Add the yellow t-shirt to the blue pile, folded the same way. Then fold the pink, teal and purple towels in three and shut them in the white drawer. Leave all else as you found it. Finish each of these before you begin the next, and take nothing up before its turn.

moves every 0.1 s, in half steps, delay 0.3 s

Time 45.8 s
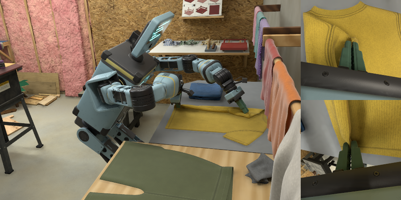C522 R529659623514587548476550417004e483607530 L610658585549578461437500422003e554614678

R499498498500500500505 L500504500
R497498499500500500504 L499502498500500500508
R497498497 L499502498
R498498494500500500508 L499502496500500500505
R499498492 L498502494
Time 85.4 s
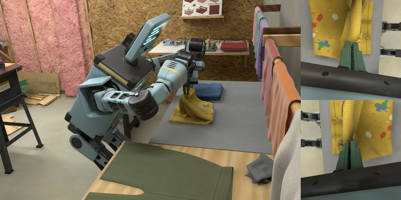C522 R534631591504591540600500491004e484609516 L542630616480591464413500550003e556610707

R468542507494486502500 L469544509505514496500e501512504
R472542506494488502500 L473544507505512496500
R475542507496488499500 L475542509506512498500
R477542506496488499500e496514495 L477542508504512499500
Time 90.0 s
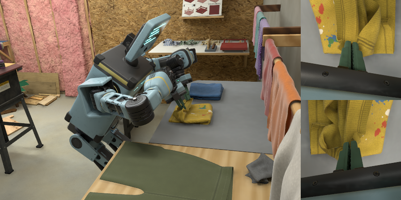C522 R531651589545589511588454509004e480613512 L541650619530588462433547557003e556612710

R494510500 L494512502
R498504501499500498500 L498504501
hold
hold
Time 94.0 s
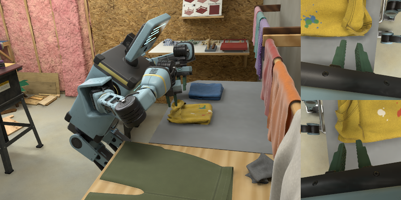C522 R520639581514596524599488490022e472611507 L537639633499596472414513549020e554611720

R500500500 L500500500499500498500
hold
hold
hold
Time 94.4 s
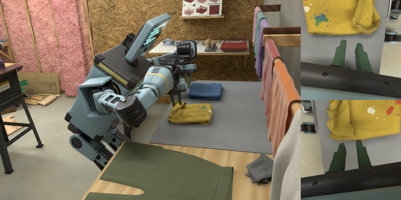C522 R523637579515596523599487491022e472610508 L540637632499596472414514549020e554611720

hold
R515502514501502502496 L507502491499498503497
R531502529503502503492 L514504480499496504494
R540506541506502504500 L519510474499494509500
R541512545508504506496 L520514472497494510496
R540518547508504506500e542508530 L519518470497492510500
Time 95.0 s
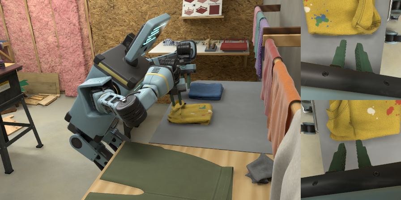C522 R526638582514596524599488489014e476610510 L542638630498596471413513548014e555611718

R538522548508504506497e540510530 L517522471497492510500
R533526546511504507500e535514528 L512526473496492512500
R528532543511504507495e530520524 L508530474496492512491
R520532538510504505500e521522516 L502530476495492510500
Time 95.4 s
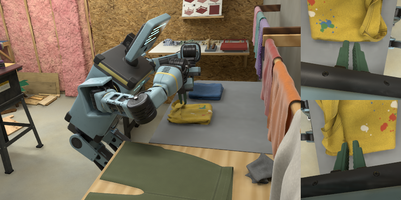C522 R534641591511595529599493487004e486612517 L545641625494595469410508543010e556615714

R513534531508502504500e518524515 L499532479496492508500
R505540526505502502500e512522511 L497534484498496505500
R499544522 L493538487
R495542517 L492536490
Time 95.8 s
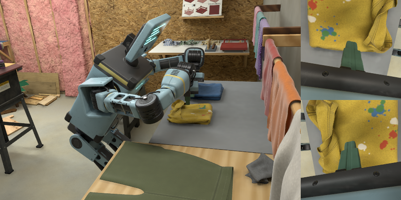C522 R540648600507593536599499484000e491617521 L547648619487593466407501537000e557620712

R493538511 L494532494
R496524506 L497518497
hold
hold
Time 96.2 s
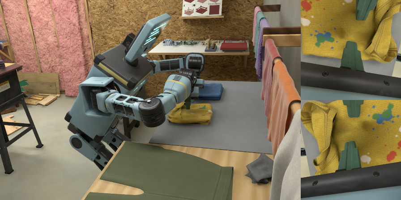C522 R539656604507593537599500483000e492621522 L545655617486593465407500537000e557624711

hold
R494500500 L494500502e499492504
R487500498 L489500504
R480500498 L485500505
R479500501 L481502507
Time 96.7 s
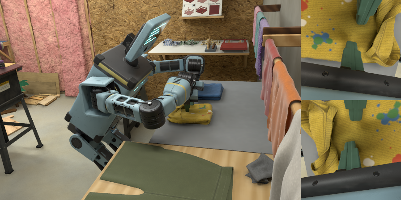C522 R539658604507593537599500483000e492622522 L545657617486593465407500537000e557624711

R479500501 L479502507
R477500500 L477502508
R474502499501498502500 L477502508
R471502497 L475502509
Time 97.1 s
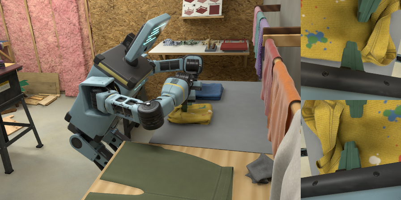C522 R534658604507593537599500483000e490622520 L541657618486593465407500537000e557623712

R470502498 L472502510
R468500499 L470502511
R465500497e485492486 L468502511
R465502496 L467504514
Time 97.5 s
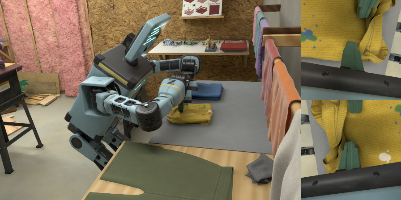C522 R529659604506593537599500484000e488623518 L536657620486593465407500537000e556624713

R462504494 L465504515
R463502496 L465504515e498494507
R463502496 L463506515
R461504499 L463506515
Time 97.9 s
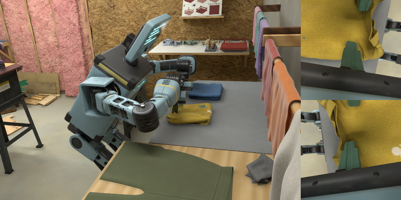C522 R520659603506593537599500484000e484622515 L528658623487593465407500537000e556624715

R460504499 L459506517
R458504500 L459506517
R462504501 L463506515
R470502498 L469504513
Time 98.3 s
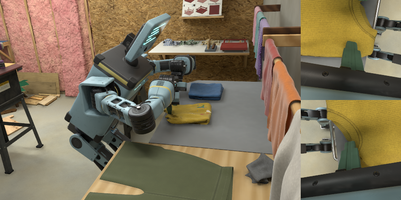C522 R513660603506593537599500484000e481622512 L521659626487593465407500537000e556624716

R478496491 L481498511
R486490486 L495490510
R493474479 L506474517
R494458477 L511460524
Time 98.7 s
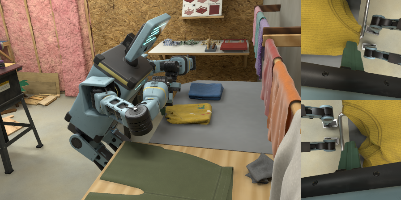C522 R505660602506593537599500484000e477622510 L514660629487593465407500537000e556624716

R495450474 L513452525
R496452472e474472488 L515452524e490468531
R504460469 L520458521e491476529
R512466468 L527466516e492486524
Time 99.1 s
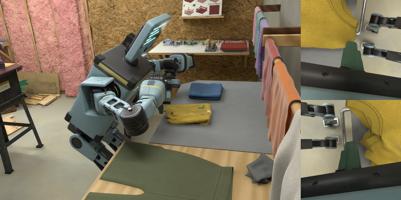C522 R503653598506593537599500484000e473619507 L515654633487593465407500537000e555620721

R522472467 L537472510
R531476462 L547476507
R537480461 L551480501
R539482461 L552482498
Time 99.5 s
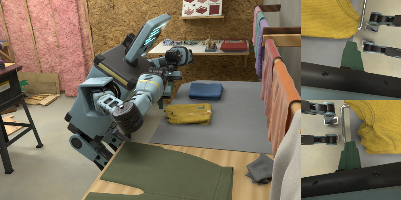C522 R505644590506593537599500484000e468615505 L521644638487593465407500537000e553616726

R538484463 L551484499
R534488469 L546488499
R521494482 L527494499
hold
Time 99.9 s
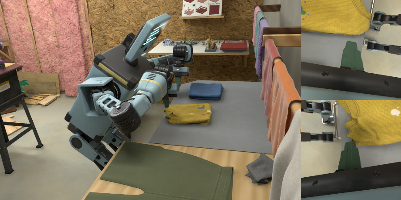C522 R513640582506593537599500484000e466615504 L531640638486593465407500537000e552616728

L500498500
hold
hold
hold
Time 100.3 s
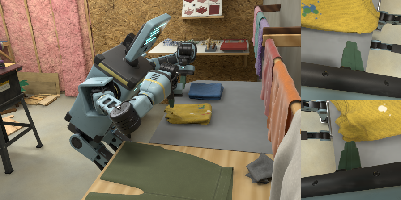C522 R516639579506593537599500484000e467616504 L536639637486593465407500537000e552616728

R500498500
hold
hold
R501500502
hold
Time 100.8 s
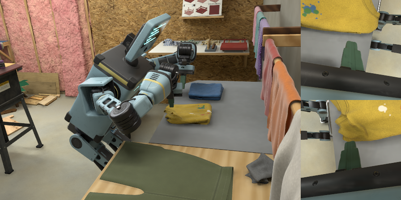C522 R516639579506593537599500484000e467615504 L536639637486593465407500537000e552616728

hold
R518502496498502501510 L514502493502498499510
R537502491496502499511e521492512 L531502485504496499511
R552504490494504500500e529490515 L541504479506494498500
R557504493494504500507e534490520 L544506476506494498507
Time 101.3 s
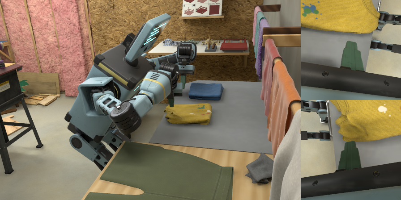C522 R518639579506593536599500483000e468615505 L537639637487593466407500536000e552616727

R561508493492504501500 L546508473506494498500
R566510494492506501508 L548510468508494497508e509490465
R564514496492506501500 L549514466508492497500
R563516499492506501509 L549516464507492495508
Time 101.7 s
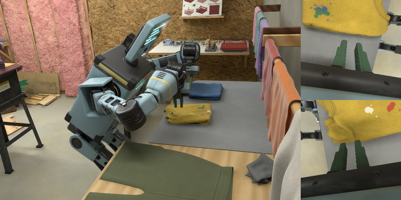C522 R528640577506594533598500481018e475614509 L545640632489594469406500533018e554616721

R562518501492506501500 L546518463508492497500
R561520504492506501504 L544520461508492497505
R555524506490504501500 L540524463509494497500
R549526508490500501503 L534528465509496497503
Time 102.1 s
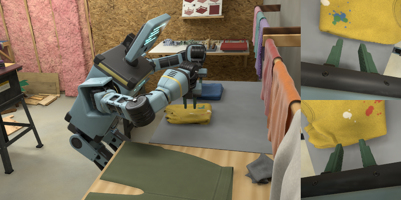C522 R542643577506596527597500477035e485613515 L555643625492596474404500528034e556615711

R544530512491498499500 L530530464507498495500
R538534512492498501500 L523534464507498495500
R532532512492500501500e525502527 L518532468508498497500
R525528510494500500500e519500523 L514528474506498498500e499500468
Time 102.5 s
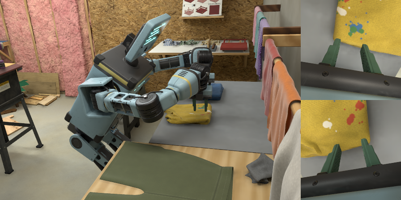C522 R554648578505598520597500476042e493614523 L563648617494598480403499524042e557616700

R515516507 L510516486
R505504502500500500503 L502504495500500500503
R500500500500500500500 L500500500500500500500
hold
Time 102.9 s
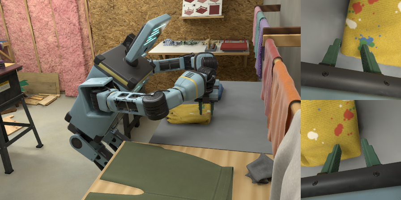C522 R560655581504599515597500476042e497615528 L567655610496599485403500523042e557616693

hold
hold
R500510500 L500510500
R502528499 L500528500
R502540499 L500540500
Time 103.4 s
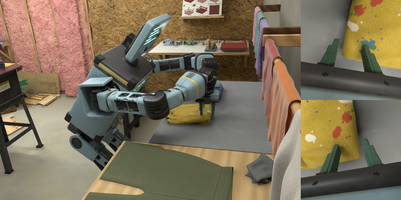C522 R560655581504599515597500476045e497615528 L567655610496599485403500523045e557616693

R503538501 L499538498
R501528502 L499528498
R500516500 L500516500
R500510500 L500508500
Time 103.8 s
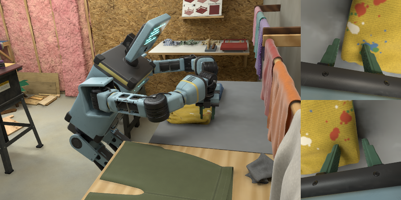C522 R561662581504599515597500476045e497619528 L567662610496599485403500523045e558620694

hold
R500508500
R500506500 L500506500
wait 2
R500506500500500500494 L500506500500500500494
hold
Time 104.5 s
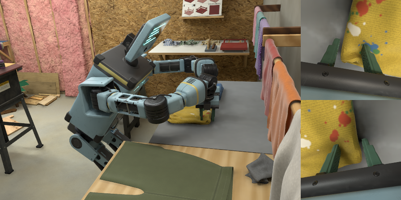C522 R560663581504599515597500476045e497619528 L567663610496599485403500523045e558621694

R498506501499500498490 L498506501499500498491
R498506501499500498490 L498506501
R498508501500500500495 L498508501500500500492
R498508501500500500500 L496508501
R496506499500500500492 L498506501502500499493
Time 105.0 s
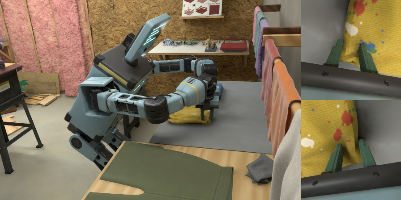C522 R560663581504599515597500476030e497619527 L567663610497599484403500523032e558621694

L496506501
R496508501500500500493 L498506501500500500493
R494508502 L496506501
R494506502500500500495 L496508501500500500495
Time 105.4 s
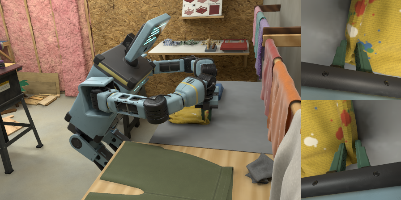C522 R559663581504599515597500477019e497619527 L566663610496599485403500523018e558621694

L496508501
R496508501 L496506501
R494508502 L494506502
R494506500 L494506500
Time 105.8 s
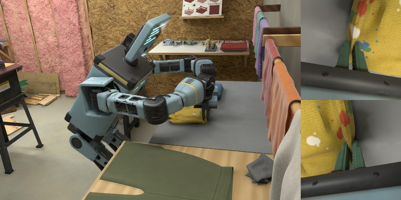C522 R558663581504599515597499476008e496620526 L565663610497599484403500523008e558621695

hold
R498508501
R498508501
hold
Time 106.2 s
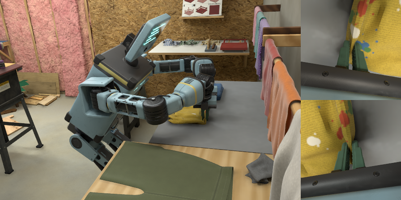C522 R558663582505599515597499476008e496620526 L564663611497599484403500523008e558621695

L498508501
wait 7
R498494501 L500494500
R498482501 L500482500
R500470500501498502500 L500470500502500499500
R500462500 L500462500
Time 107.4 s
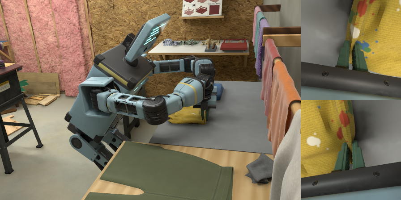C522 R558663582505599515597499477008e496619526 L564663611497599484403500523008e558621695

R498458501 L496456499
R494454502 L494454502
R491450503 L491450503
R487450505e496466501 L487448505
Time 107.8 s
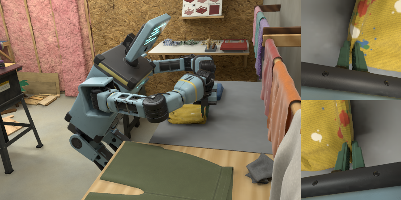C522 R557656582503599515597500477008e496616527 L564656611497599485403500523008e557617694

R485450505e497468503 L485448505e496466501
R484448503e499472503 L486450507501500502500
R485450505499502503500 L487450507501502502500
R484452508499504503500 L486452507
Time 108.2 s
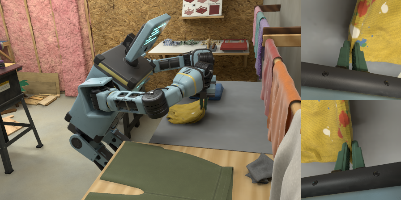C522 R555644583504599515597500477008e496610527 L561644612497599485403500523008e557611694

R484454508500504500500 L486454507500504500500
R482456509500504500500 L486456507500504500500
R484460508 L487460507500504500500
R484464508500502500500 L487464507
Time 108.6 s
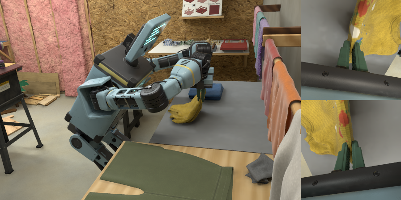C522 R552634584503599515597501476008e495605528 L559634613496599485403500524008e556606694

R486470509500504500500 L489470506500502500500e493472505
R487476507 L489474506500502500500e492468507
R493486505 L495484504500502500500
R498496501
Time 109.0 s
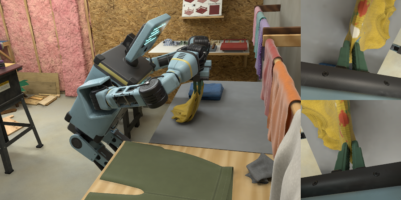C522 R548626586504599515596500474008e495601529 L556626615496599485404500526008e555601694

hold
hold
hold
R498498501 L500498500
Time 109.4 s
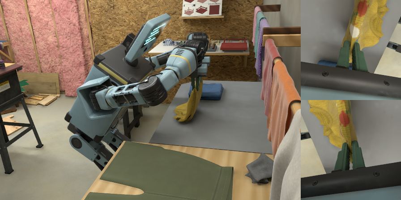C522 R547623586504599515596501473008e495600529 L555623615496599486404500527008e554599694

R498490501e505504502 L500490500e504510492
R498474501e511506507 L498476501e504510486
R501462502e513498512 L498462501e501498485
R501452502499500498500e512488515 L498452501e498486482
R500440500e508476516 L500442500e495476480
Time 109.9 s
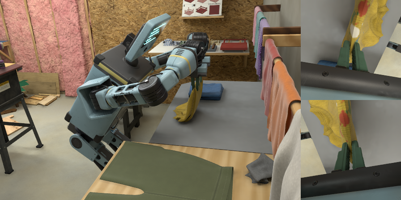C522 R547620586504599515596500473008e496600530 L555620615496599485404500527008e554600693

R498446501e508474516 L500446500e495474485
R500452500e505472513 L500450500499500498500e494470489
R501460502e501470510 L500460500e495472493
R500458500e498466507 L500460500e495472491
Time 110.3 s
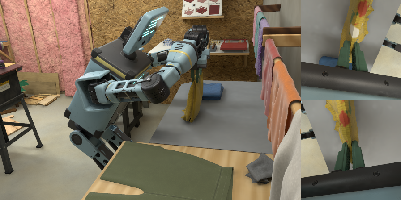C522 R546609586505599515596500473008e498596534 L555609615496599485404500527008e554595689

R500460500e498462505 L500460500e495470491
R500458500e496458506 L500458500e494466494
R500462500e495462504 L500462500e494466496
R500470500e497470503 L500470500e494468500
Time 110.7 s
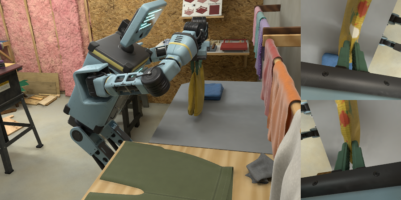C522 R546599587505599515596500473008e498588535 L555599615496599485404501527008e552589687

R502470499e495468504 L500472500e494468500
R502476499e492466501 L502476499501500502500e492468503
R502490499501500502500
hold
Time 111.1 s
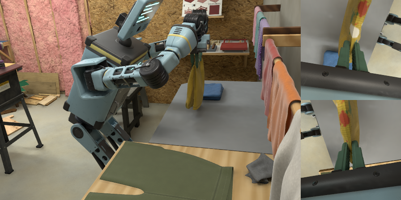C522 R546593587504599514596500473008e497580536 L555593615497599485404501527008e551581687

R500504500
L500494500
hold
hold
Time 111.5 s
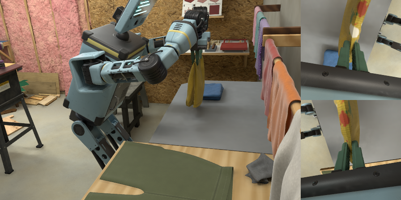C522 R547591586503599515596501473008e496578536 L555591615495599485404499527008e551579687

hold
L500500500
hold
hold
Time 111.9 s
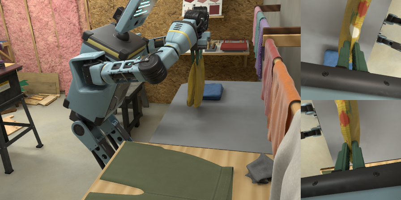C522 R547591586504599515596501473008e496578536 L555591615496599485404500527008e551579687

hold
hold
hold
hold
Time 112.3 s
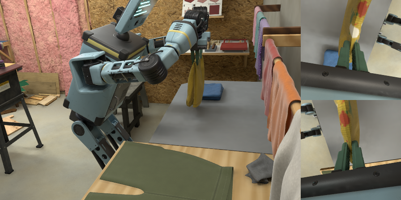C522 R547591586504599515596501473008e496578536 L555591615496599485404500527008e551579687

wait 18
E511504
E535514
E568527
E600540
E625550
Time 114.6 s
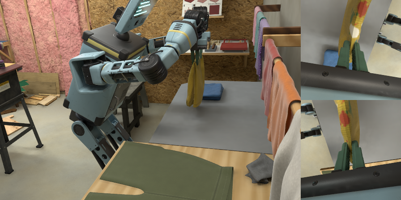C522 R547591586504599515596501473008e496578536 L555591615496599485404500527008e551579687

E637555
E635554
E619548
E591536
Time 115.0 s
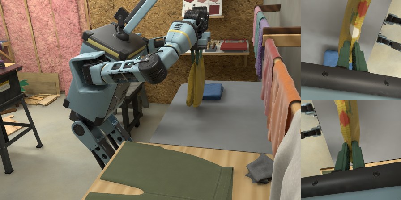C522 R547591586504599515596501473008e496578536 L555591615496599485404500527008e551579687

E555522
hold
hold
hold
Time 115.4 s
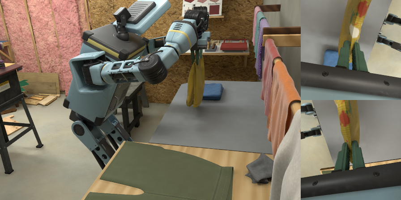C522 R547591586504599515596501473008e496578536 L555591615496599485404500527008e551579687

hold
hold
hold
E498499
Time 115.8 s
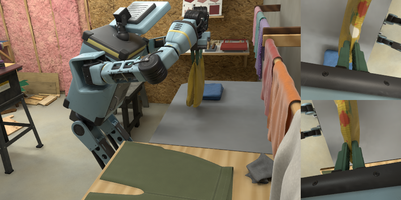C522 R547591586504599515596501473008e496578536 L555591615496599485404500527008e551579687

E483494
E454483
E420471
E390460
E371453
E368451
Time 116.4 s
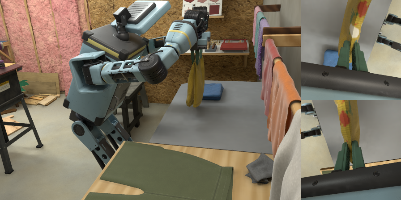C522 R547591586504599515596501473008e496578536 L555591615496599485404500527008e551579687

E380456
E408466
E444479
hold
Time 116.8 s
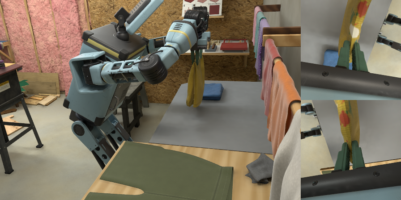C522 R547591586504599515596501473008e496578536 L555591615496599485404500527008e551579687

hold
hold
hold
hold
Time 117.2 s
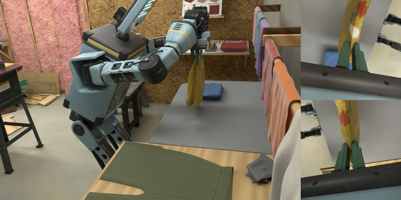C522 R547591586504599515596501473008e496578536 L555591615496599485404500527008e551579687

hold
R499500506500506500500 L505500505500506502500
R497500511500512502500e498490499 L510498508502512501500e498490509
R496500515502514501500e495484497 L513498509502514501500e498484511
R494498518502516501500e495482497 L513498511500516502500e499484513
R495500520502518501500e496480499 L515502511500518502500e499486515
